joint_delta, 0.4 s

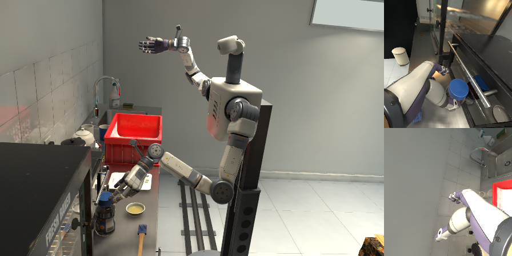R joints 15 89 41 133 -125 88 -17, 432 -427 712, 97 19 13, 23 -90 -36, 96, tips 15 -12 123, 21 106 124, 4 106 125, -13 107 122, -28 104 102. L joints 17 21 -19 109 -20 -86 112, 610 294 188, 69 -12 -71, -17 -99 0, 84, tips 15 2 125, 24 -96 127, 6 -97 126, -10 -40 66, -21 -39 60. Torso joints 900. Base. Camera 637 1367 865, -27 -90 -34, -96 25 9

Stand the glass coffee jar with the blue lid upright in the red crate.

R500499500500500500499500 L527484481400487564533494t500492501i500495498m500505500r500500499l500500499 B500500500
